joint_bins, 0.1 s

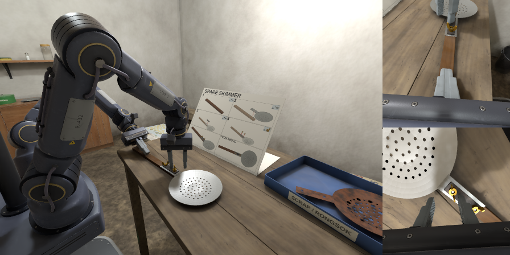R joints 29 17 25 110 -33 57 -28, 404 -297 35, 0 0 -100, -66 75 0, 41. L joints 6 46 32 113 41 20 66, 395 -103 28, -1 -84 -55, -100 2 0, 0. Torso joints 388. Base. Camera 10 -726 400, 69 63 -35, 66 -75 -3

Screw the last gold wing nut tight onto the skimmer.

130 123 128 132 130 127 125 94 128 128 128 128 128 128 128 0 128 128 128 128
